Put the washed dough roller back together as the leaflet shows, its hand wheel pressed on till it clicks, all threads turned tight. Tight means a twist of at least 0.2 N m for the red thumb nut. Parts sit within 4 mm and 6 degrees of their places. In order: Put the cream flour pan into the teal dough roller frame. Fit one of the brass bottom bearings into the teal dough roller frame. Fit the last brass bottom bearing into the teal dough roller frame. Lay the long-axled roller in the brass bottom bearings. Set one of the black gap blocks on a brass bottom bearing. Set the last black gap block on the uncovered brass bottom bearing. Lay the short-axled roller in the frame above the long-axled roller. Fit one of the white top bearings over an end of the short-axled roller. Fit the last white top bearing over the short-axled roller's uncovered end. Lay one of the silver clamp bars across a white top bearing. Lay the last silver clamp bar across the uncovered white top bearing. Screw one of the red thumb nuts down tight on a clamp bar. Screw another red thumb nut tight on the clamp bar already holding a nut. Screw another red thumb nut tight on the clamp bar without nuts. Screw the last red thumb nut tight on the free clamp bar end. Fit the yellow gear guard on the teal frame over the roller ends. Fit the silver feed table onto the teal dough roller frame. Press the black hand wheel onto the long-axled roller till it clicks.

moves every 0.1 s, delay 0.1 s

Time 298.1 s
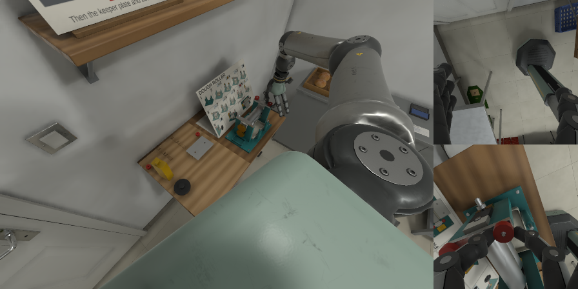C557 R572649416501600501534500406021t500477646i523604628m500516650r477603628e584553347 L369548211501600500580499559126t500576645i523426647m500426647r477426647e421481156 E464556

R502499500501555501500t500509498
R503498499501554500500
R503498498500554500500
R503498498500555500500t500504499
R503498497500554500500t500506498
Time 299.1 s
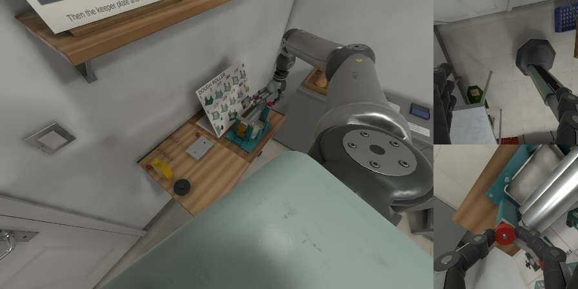C557 R573649416501600500400501503022t500480645i523604628m500519651r477603628e584557346 L369548211501600499580499559126t500576645i523426647m500426647r477426647e421480156 E464556

R500498500501554501500t500513494
R501498503501555500500t500510497e496500503
R503498506501555499500t500505500
R507499508502556499500t500499503
R509500505502556500500t500493505e502499499
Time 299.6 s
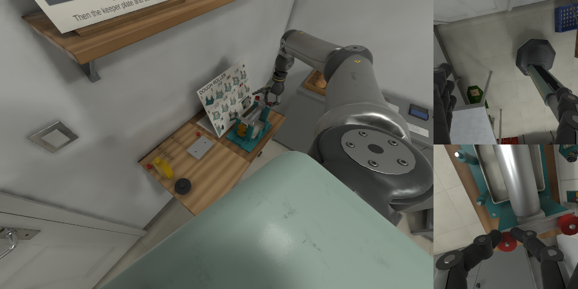C556 R572649416500600500449500586009t500486643i523604628m500513649r477603628e585558347 L369549211501600500581499559126t500576645i523426647m500426647r477426647e422481158 E464556

R510501502501555500500t500488505e501498499
R510501499501555500500t500487504e501499501
R509500497500555500500t500489502
R507499495500554500500t500499499
R503500494500554500500t500505497
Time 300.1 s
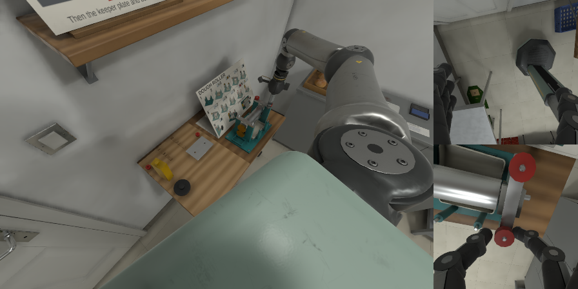C557 R572649417500600501556499583026t500472648i523604628m500515650r477603628e584558345 L369548211501600499580500559126t500576645i523426647m500426647r477426647e421481155 E464556

R500499495500550500500t500508497
R499499496500531500500
R499499496500511500500t500507497
Rt500510496
Rt500513495
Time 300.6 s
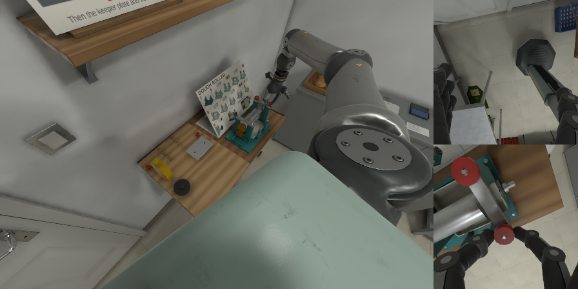C557 R573649417501600502588499547021t500477646i523604628m500516650r477603628e585560345 L369548211501600499580499559126t500576645i523426647m500426647r477426647e421481156 E464556

Rt500510497m500492498
R499499497499499500500t500502499m500497499
R500499497499497500500t500498501m500499500
R500498497500494500500t500497501m500499500
R500498497500488500500m500499499
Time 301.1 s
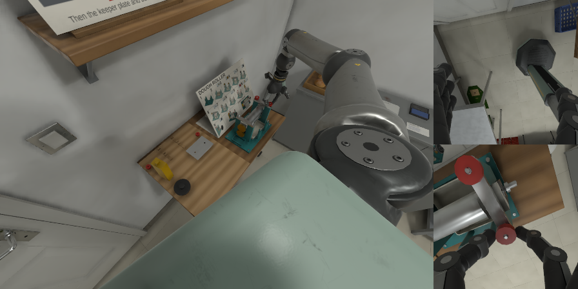C557 R573649416501600501586499552024t500478646i523604628m500519651r477603628e585560346 L369548211501600500580499559126t500576645i523426647m500426647r477426647e421481156 E464556

R500499497500472500500t500497500m500499499e500496501
R499499498500456500500t500496500m500502499
R499499498500449499500t500493500m500505498
R499499498499448499500t500492499i500499501m500509496
R499498498499448499500t500491499m500511495r500500501
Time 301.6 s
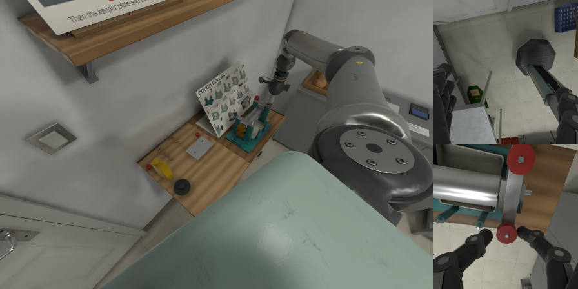C557 R573649416501600501525499597035t500471646i523604628m500524648r477603628e584558346 L369548211501600499580499559126t500576645i523426647m500426647r477426647e421481156 E464556

R499499498500448500500t500495499m500506498e499494502
R500499498500448500500t500498500m500501500
R500499498500447499500t500501500
R500499498500447499500t500502500
R500499499500448500500t500503500
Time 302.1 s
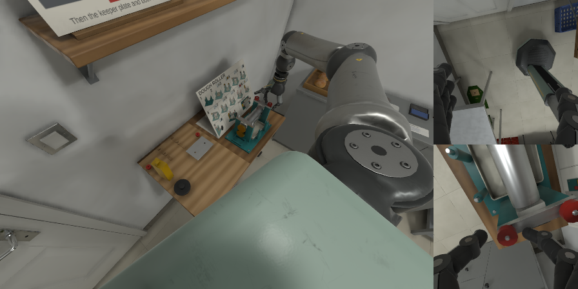C557 R573650416501600501432500573043t500467645i523603629m500528646r477601630e585556346 L369549211501600500580499559126t500576645i523426647m500426647r477426647e420481156 E464556

R500499499500448500500t500503500m500499500
R500499498500449499500
R500499498500448499500t500502500e498492502
R500499498500447499500
R499498498500448499500
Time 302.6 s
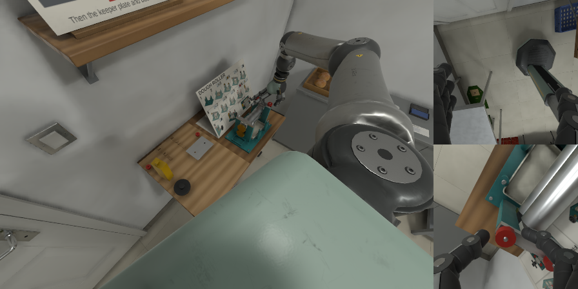C557 R573649416501600501401501483040t500470645i523603629m500528646r477601630e585552346 L369548211501600499581499559126t500576645i523426647m500426647r477426647e421481156 E464556

R499499498500448499500
R500499498499449500500
R500499498499448500500
R500499499500447500500
R500499499501448499500
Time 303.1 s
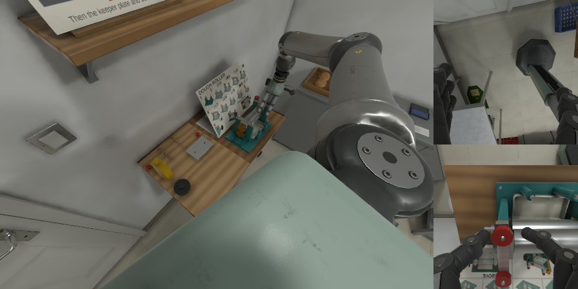C557 R573649416500600501461501408039t500471645i523603629m500528646r477601630e584551347 L369548211501600499580499559126t500576645i523426647m500426647r477426647e421481156 E464556

R500499498500448499500
R500499498500448500500
R500498499500448500500
R500499498500448499500e499499502
R499499498500448500500e499504500
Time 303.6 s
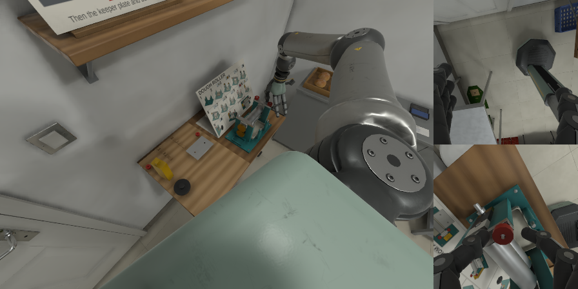C557 R573649416501600501547500412040t500470645i523603629m500528646r477601630e583549347 L369548211501600500580499559126t500576645i523426647m500426647r477426647e421481156 E464556

R500499498500448500500
R500499498500448499500
R500499498500447499500
R500499498500448500500
R500499499500451500500
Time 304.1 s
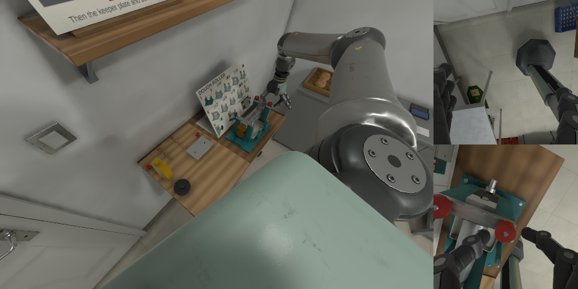C557 R573649416501600501600499492039t500471645i523603629m500528646r477601630e583549347 L369548211501600500580499559126t500576645i523426647m500426647r477426647e421481156 E464556

R500499499500470500500
hold
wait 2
R500498498500500500500
Rt500502500m500499500
Rt500505500m500495500
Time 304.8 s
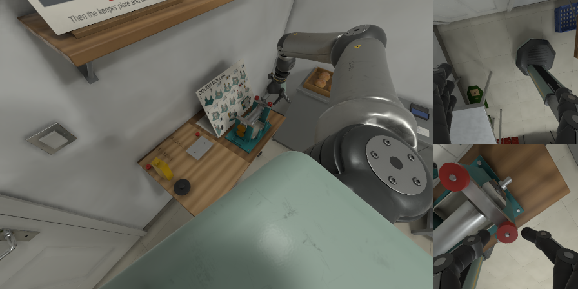C557 R573649416500600501596499528039t500471645i523603629m500527646r477601630e583547347 L369548211501600500580499559126t500576645i523426647m500426647r477426647e421481156 E464556

Rt500505500
Rt500505500m500496500
Rt500505500m500496500
Rt500505500m500496500
Rt500505500m500496500
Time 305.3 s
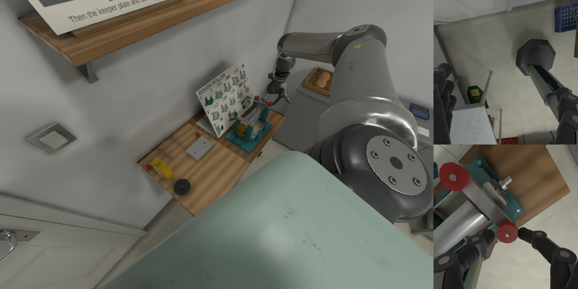C557 R573649416500600501596499528026t500478645i523603629m500522646r477601630e583547347 L369548211501600500580499559126t500576645i523426647m500426647r477426647e421481156 E464556

Rt500505500m500501500
Rt500505500m500501500
Rt500501500m500499500
Rt500511496i500497503m500482494r500499500
Rt500517492i500494505m500472488r500496503
Ri500494505m500474489r500493506
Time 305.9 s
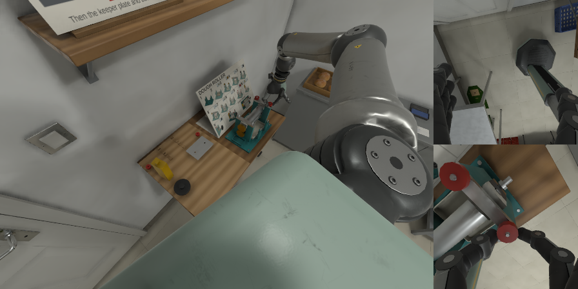C557 R573649416501600501596499528020t500483645i523602630m500520646r477599632e583547347 L369548211501600500580499559126t500576645i523426647m500426647r477426647e421481156 E464556

Rt500517493i500494505m500474489r500494505
Rt500519492i500494505m500471487r500496503
Rt500522489i500494505m500467483r500497502
Rt500525487i500494505m500462479r500497502
Rt500528485m500458475
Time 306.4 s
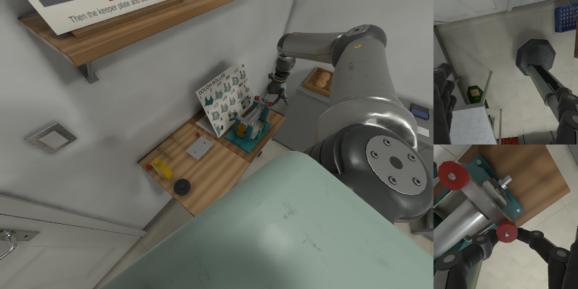C557 R573649416501600501596499528017t500484644i523592638m500518646r477590639e583548347 L369548211501600500580499559126t500576645i523426647m500426647r477426647e421481156 E464556

Rt500531482m500455470r500498502
Rt500533480m500452467
hold
Ri500508494r500508494
Rm500453467r500508494
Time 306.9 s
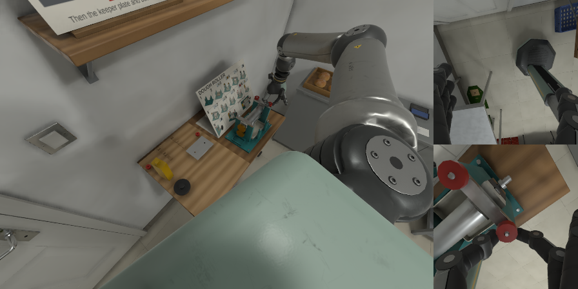C557 R573649416501600501596499528016t500484644i523588641m500518646r477587641e583548347 L369548211501600500580499559126t500576645i523426647m500426647r477426647e421481156 E464556

hold
Ri500508494r500508494
R499498500
Ri500507494r500507494
Ri500508493r500508493
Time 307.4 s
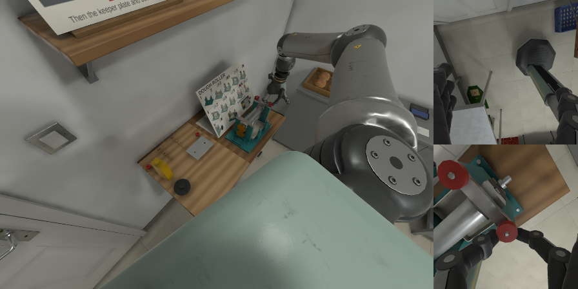C557 R573649416501600501596499528016t500484644i523597634m500518646r477597634e583548347 L369548211501600500580499559126t500576645i523426647m500426647r477426647e421481156 E464556

hold
hold
hold
R499498500501520500500
R499498500501540501500
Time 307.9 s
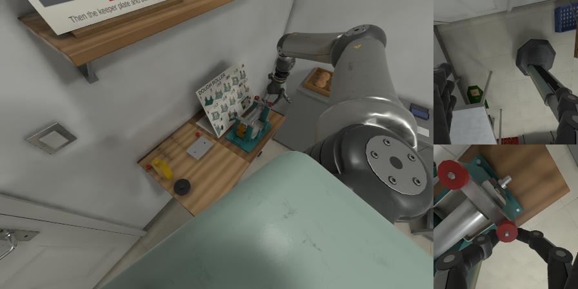C557 R573649416501600501597499524016t500484644i523603629m500518646r477603629e583548347 L369548211501600500580499559126t500576645i523426647m500426647r477426647e421481156 E464556

R500498501501548501500
R501498501500548501500
R501497501500549501500
R502497503501549500500
R504498503501549500500
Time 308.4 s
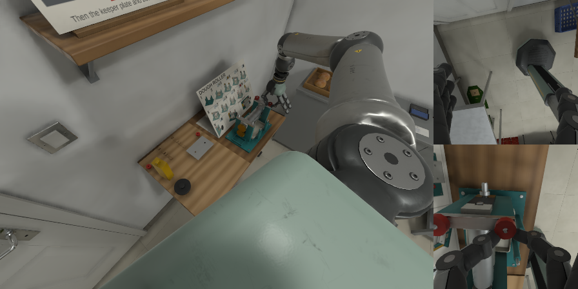C556 R572649416500600500581500441013t500485644i523603629m500515645r477603629e584551347 L369549211501600500580499559126t500576645i523426647m500426647r477426647e421481157 E464556

R505497502501550500500
R509497503501550499500
R513498503501550499500
R514500500500549499500
R515500498500549500500
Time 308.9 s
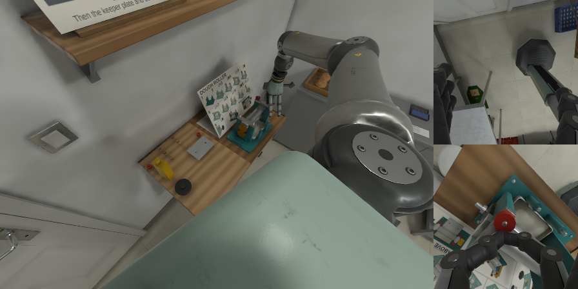C557 R571649417500600501503501400000t500493640i523603629m500501639r477603629e585553347 L369549211501600500580499559126t500576645i523426647m500426647r477426647e422481156 E464556

R515500497500550500500
R516502495499546499500
R516503494499530498500
R517503492
hold
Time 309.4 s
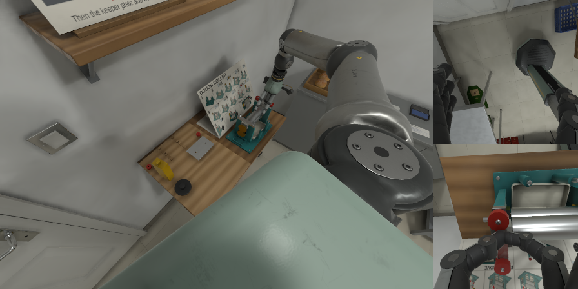C557 R570648417499600503439501421000t500493640i523603629m500503639r477603629e586555346 L369549210501600500580499559126t500576645i523426647m500426647r477426647e423481155 E464556

R518503491498502498500
hold
hold
R518503491t500503498i500499500m500486493r500499500
Rt500484504m500519508
Rt500480504i500501499m500523508r500501499
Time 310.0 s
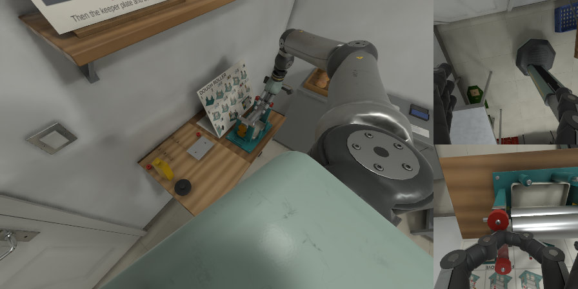C557 R570648417498600502438501421000t500493641i523603629m500503639r477603629e586555346 L370549210501600500580499559126t500576645i523426647m500426647r477426647e423481155 E464556

Rt500476504i500502498m500525507r500502498
Rt500473505
Rt500473504i500504497m500507500r500504497
Rt500477503m500502500
Rt500493501i500503497r500503497
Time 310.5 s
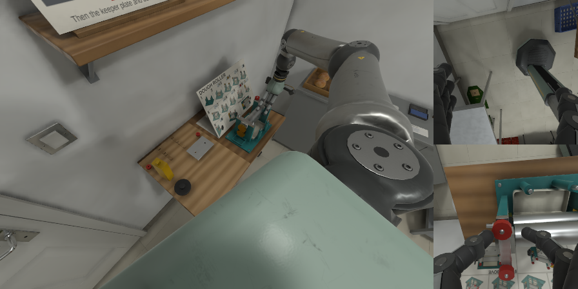C557 R573648416501600501437501422040t500471644i523600632m500528647r477600632e586555346 L369549211501600500580499559126t500576645i523426647m500426647r477426647e422481156 E464556

Rt500504500i500501499r500501499
Rt500508500m500499500
hold
Rt500505500
Rm500499500
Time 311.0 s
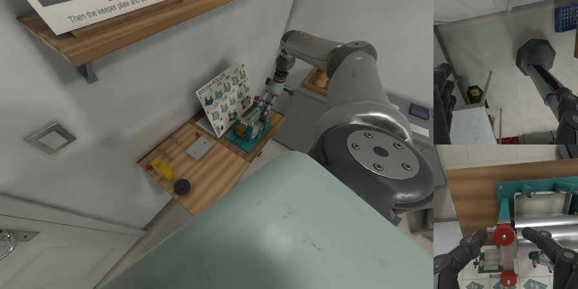C557 R573649416501600501437501422043t500468645i523603629m500528647r477603629e585555346 L369549211501600499580499559126t500576645i523426647m500426647r477426647e421481156 E464556

hold
hold
hold
hold
hold
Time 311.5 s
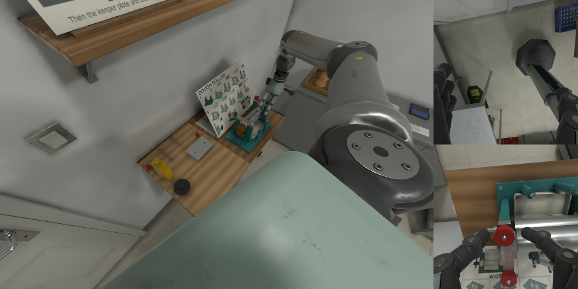C557 R573649416501600501437501422039t500471645i523603629m500528647r477603629e584555346 L369548211501600499580499559126t500576645i523426647m500426647r477426647e420481156 E464556

hold
hold
hold
R500499499
R501500500
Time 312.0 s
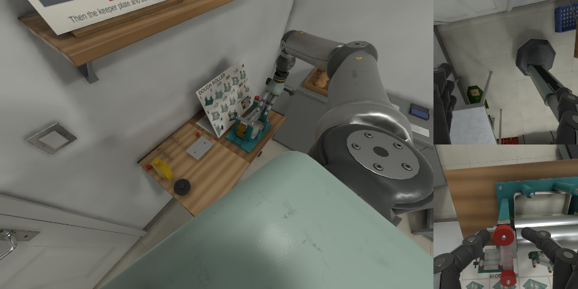C557 R573649416501600501437501422039t500471645i523603629m500528647r477603629e584555346 L369548211501600500580499559126t500576645i523426647m500426647r477426647e421481156 E464556

hold
R500500499
hold
hold
R500498498500499500500
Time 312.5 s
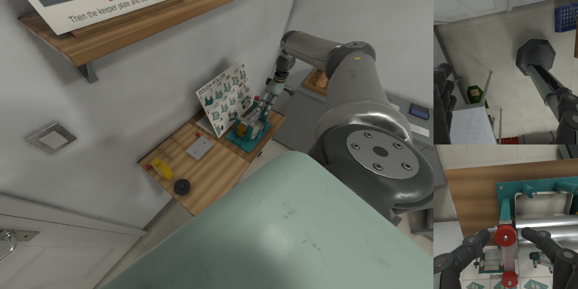C557 R573650417501600501437501422039t500471645i523603629m500528647r477603629e584556346 L369548211501600499580499559126t500576645i523426647m500426647r477426647e421481156 E464556

R500498499500497500500
R500498499500494500500
R500498500500489500500
R500498499500474500500
R500498499500462499500
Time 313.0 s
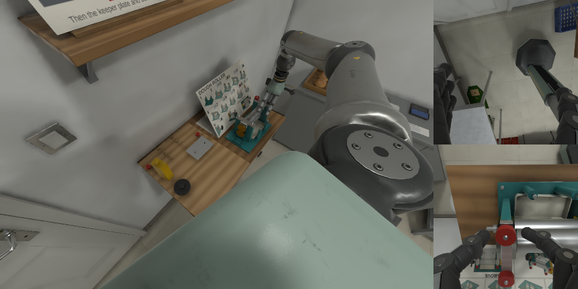C557 R573649417500600501445501416039t500471645i523603629m500528647r477603629e583556347 L369548211501600500580499559126t500576645i523426647m500426647r477426647e421481156 E464556

R500498498500474499500
R500499498500490500500
hold
hold
Rt500502500m500498500
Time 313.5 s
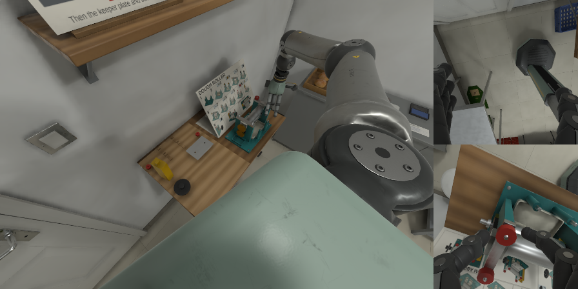C557 R573649417501600501480501402039t500471645i523603629m500528647r477603629e583555347 L369548211501600500580499559126t500576645i523426647m500426647r477426647e421481156 E464556

Rt500506500m500495500
Rm500495500
Rt500506500m500495500
Rt500506500m500495500
Rt500506500m500495500
Rt500506500m500495500
